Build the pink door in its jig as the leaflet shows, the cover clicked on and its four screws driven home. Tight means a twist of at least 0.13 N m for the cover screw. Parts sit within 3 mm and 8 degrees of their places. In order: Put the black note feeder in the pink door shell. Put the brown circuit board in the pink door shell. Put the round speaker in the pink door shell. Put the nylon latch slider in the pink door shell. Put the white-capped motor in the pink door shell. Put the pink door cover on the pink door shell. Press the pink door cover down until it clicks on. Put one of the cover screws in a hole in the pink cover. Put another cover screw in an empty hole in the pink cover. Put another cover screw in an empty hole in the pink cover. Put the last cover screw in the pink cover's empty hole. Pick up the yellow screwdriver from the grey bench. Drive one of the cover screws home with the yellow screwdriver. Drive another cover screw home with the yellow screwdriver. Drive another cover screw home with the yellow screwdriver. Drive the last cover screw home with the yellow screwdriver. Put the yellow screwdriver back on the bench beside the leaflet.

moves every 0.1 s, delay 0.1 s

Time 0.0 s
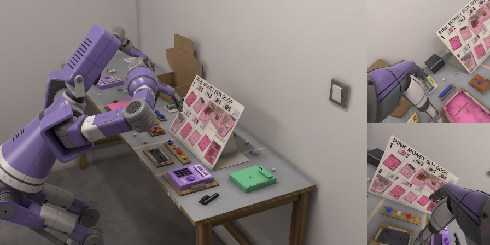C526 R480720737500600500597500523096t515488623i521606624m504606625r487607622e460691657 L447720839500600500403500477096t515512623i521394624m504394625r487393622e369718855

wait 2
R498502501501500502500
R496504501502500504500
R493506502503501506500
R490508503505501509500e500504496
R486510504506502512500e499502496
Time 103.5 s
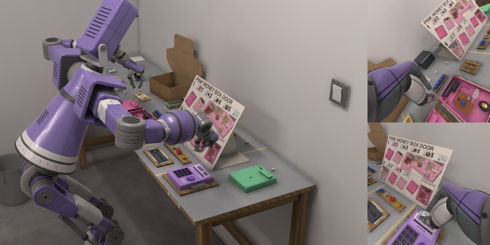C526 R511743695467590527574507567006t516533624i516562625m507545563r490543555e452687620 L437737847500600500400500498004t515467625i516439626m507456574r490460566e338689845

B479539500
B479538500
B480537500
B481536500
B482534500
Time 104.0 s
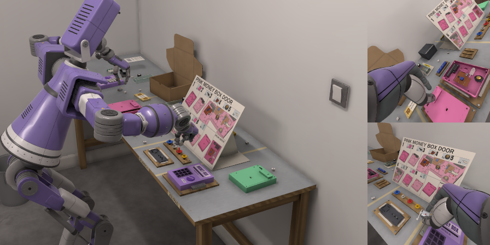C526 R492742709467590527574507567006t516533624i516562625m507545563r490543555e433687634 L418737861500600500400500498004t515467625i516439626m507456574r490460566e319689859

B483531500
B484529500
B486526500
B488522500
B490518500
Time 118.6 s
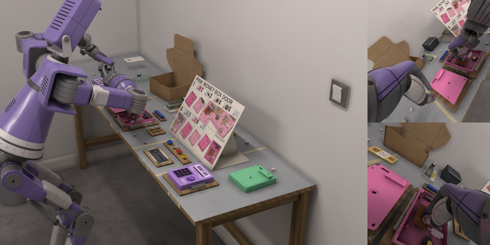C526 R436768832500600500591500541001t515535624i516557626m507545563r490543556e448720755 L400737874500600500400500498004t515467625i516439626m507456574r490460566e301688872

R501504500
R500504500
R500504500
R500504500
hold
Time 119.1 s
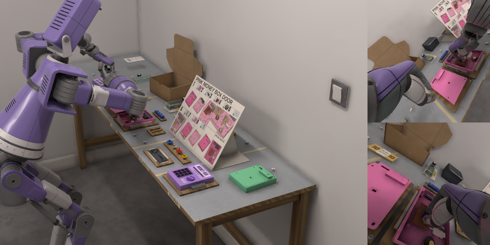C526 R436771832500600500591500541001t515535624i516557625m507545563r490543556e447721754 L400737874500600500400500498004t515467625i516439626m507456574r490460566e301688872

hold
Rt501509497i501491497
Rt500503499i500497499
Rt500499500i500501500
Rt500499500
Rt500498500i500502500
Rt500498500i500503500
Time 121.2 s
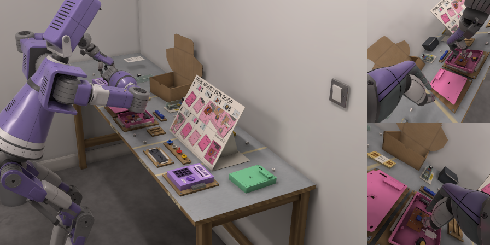C526 R437758830500600500591500541007t516531625i515562625m507545568r490541561e450715754 L400738874500600500400500498004t515467625i516439626m507456574r490460566e301689872

R501487497m499499505
Rm499500505r500500502
Rr500500501
R500500500
Rm500500501
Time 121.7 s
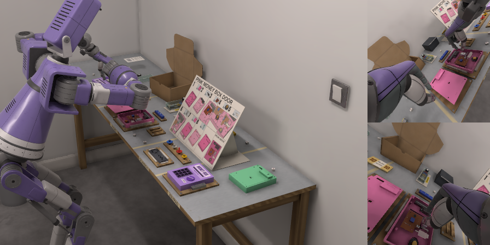C526 R437754829500600500591500541006t515532625i515562625m506544574r490540566e451713753 L400737874500600500400500498004t515467625i516439626m507456574r490460566e301689872

Lt500504501i500494501m499500504r500500501
Lt499518502i499479502m499496521r500502514
Lt500533501i502466501m497475542r499492538
Lt500538497i502465497m497452543r497455553
Lt501528496i506476496m499444527r498438539
Lm501465508
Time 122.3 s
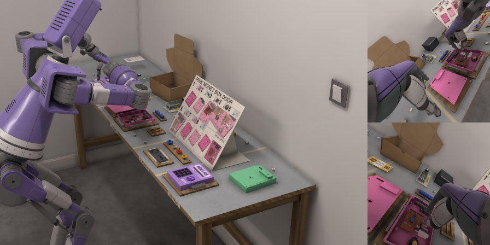C526 R437754829500600500591500541006t515532625i515561625m506543574r490540566e451713753 L400737874500600500400500498085t515506624i518401626m503413625r488422622e301689872

Lm501481501r500472500
Lm500493500r500488498
hold
hold
Lr500499500
hold
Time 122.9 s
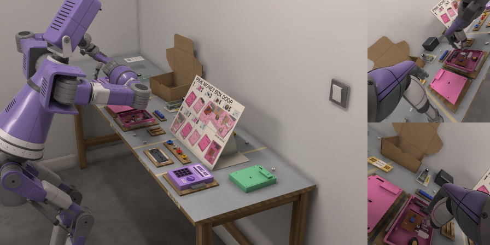C526 R437754829500600500591500541006t515532625i515561625m506543574r490540566e451713753 L400737874500600500400500498096t515512623i521396625m504394626r488393621e301689872

R501499496500499500500 L503502500500499500500t500491502i500504501m500504500r500505500
R505498486500498500500 L510507500500495500500t500485502i500510501m500510500r500511500
R510496473500496500500 L519514500500491500500t499485501i500510500m500511500r500512500
R515494460500495500500e518496457 L528521500500487500500t499489500i500507499m500511500r500512500
R518493452500494500500e519493446 L535525500500484500500t500491500i500507499m500512500r500512500
R518492449500494500500e515493441 L538527500501483500500t500489500i500510500m500512500r500512500
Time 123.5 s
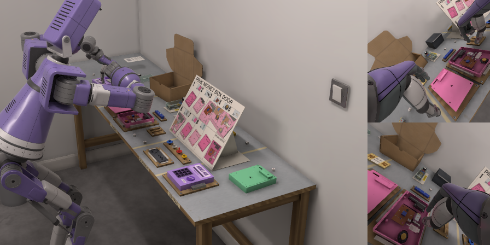C526 R442751816500600500589500546006t515532625i515561625m506543574r490540566e458712736 L409744874500600499402500483071t515494625i521409626m504408625r488409621e313692877

R519492448500494501500e510492437 L538528500501483500500t500489500i500511500m500512500r500512500
R523492449499493501500e505490433 L536526501501483499500t500490500i500511500m500512500r500512500
R527492452499493500500e499490433 L531522500501485499500t500497500m500507500r500504500
R530492452500493500500e492487432 L523517500500489500500t500497499i500503499m500502499r500504500
R531493452500493500500e486485431 L514511500500493500500t500501500i500502500m500502500r500501500
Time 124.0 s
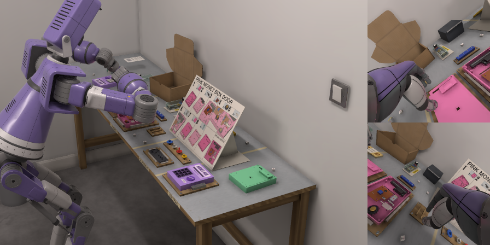C526 R454747790500600500582500557006t515532625i515561625m506543574r490540566e459707701 L427758874500600500411500455043t515482625i521424626m504424626r488424622e334699882

R529492451500493500500 L506504501m500501500r500503500
R526492450500494500500 Lt500497500i500503500m500502500r500502500
R524493449500494500500 L500500500t500499500i500501500r500501500
R521493448500494500500 Lt500497500i500501500r500501500
R516493446500494500500 Lt500494499i500504500m500502500
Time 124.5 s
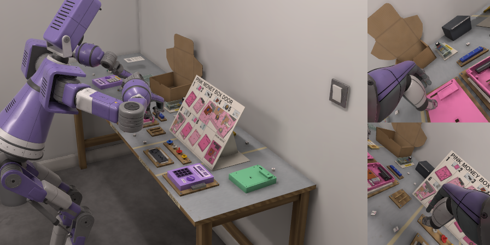C526 R468743764500600500575500566006t515532625i515561625m506543574r490540566e444699668 L430759874500600500412500452039t515480625i521426625m504426625r488427622e336700882

R511493444499494500500 Lt500499500i500501500m500500501
R507492444499494500500 Li500501500m500502500
R505492446500494500500 Lt500502500m500501500
R506492447500494500500
R506494453500494500500
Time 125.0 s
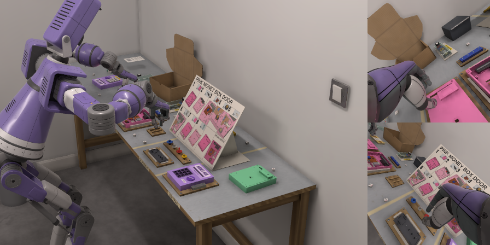C526 R473739734500600500567499574006t515532625i515561625m506543574r490540566e420689648 L430759874500600500412500452036t515479624i521428625m504428625r488427622e336699882

R505496466500496501500e475496488
R504497478499497501500e486500494
R502498490
hold
R500500500500500500500
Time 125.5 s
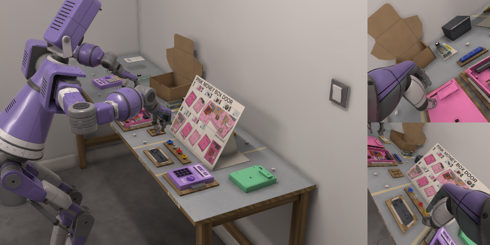C526 R475737721500600500562500578006t515532625i515561625m506543574r490540566e412687645 L430759874500600500412500452036t515479624i521428625m504428625r488427622e336700882

hold
hold
L505507491
L510514482
L512520480
L509520485
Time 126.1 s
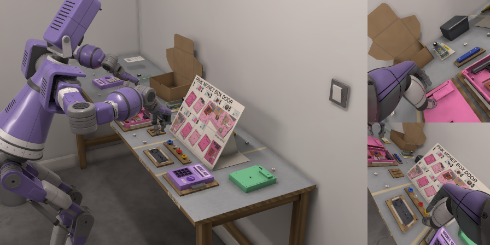C526 R475737721500600500562500578006t515532625i515561625m506543574r490540566e412687645 L432762870500600500412500452036t515479624i521428625m504428625r488427622e339702882

L505517491
L501512497
L500507499
L500503500
hold
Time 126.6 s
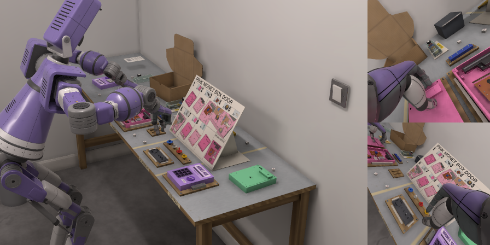C526 R475737721500600500562500578006t515532625i515561625m506543574r490540566e412687645 L434770866500600500412500452036t515479624i521428625m504428625r488427621e343706881

hold
Lt500497500i500503500m500503500r500503500
Lt500495500i500505500m500505500r500505500
Li500505500m500505500r500505500
Lt500496500i500505500m500505500r500505500
Lt500496500i500505500m500505500r500505500
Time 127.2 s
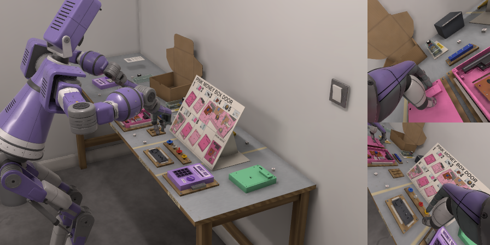C526 R475737721500600500562500578006t515532625i515561625m506543574r490540566e412687645 L434770866500600500412500452028t515475624i521432625m504432625r488432622e343706881

Li500505500m500505500r500505500
Lt500499500i500506500m500505500r500505500
Li500501500m500501500r500505500
Lt501491498i500504499m500502499r500505500
Lt502482495i500507497m500503498r500503500
